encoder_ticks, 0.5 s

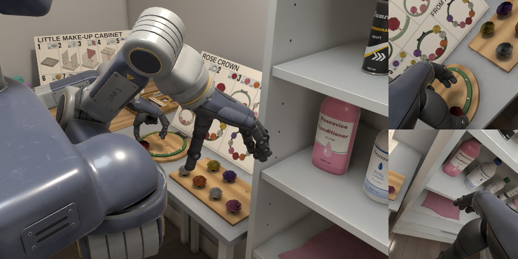R joints -62 97 23 127 -112 -111 -48, 300 -210 337, 0 0 -100, 91 -42 0, 96, tips 15 -12 123, 21 106 124, 4 106 125, -13 107 122, -28 104 102. L joints 59 70 -77 90 67 -68 1, 553 266 90, -3 4 -100, -91 41 5, 62, tips 15 -8 124, 24 -85 126, 6 -85 125, -10 -40 65, -21 -39 57. Torso joints 520. Base. Camera -132 -530 678, 66 59 -48, 67 -75 0
1339,3153,2306,3491,768,786,1496,96,15,-12,123,21,106,124,4,106,125,-13,107,122,-28,104,102,2721,2846,1172,3069,2813,1277,2063,62,15,-8,124,24,-85,126,6,-85,125,-10,-40,65,-21,-39,57,520,0,0,2048

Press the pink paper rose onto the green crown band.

1339,3151,2307,3493,769,786,1497,96,15,-12,123,21,106,124,4,106,125,-13,107,122,-28,104,102,2546,2843,1146,3138,2707,1261,2282,62,15,-9,124,23,-85,126,6,-85,125,-10,-40,66,-21,-39,59,521,0,0,2048
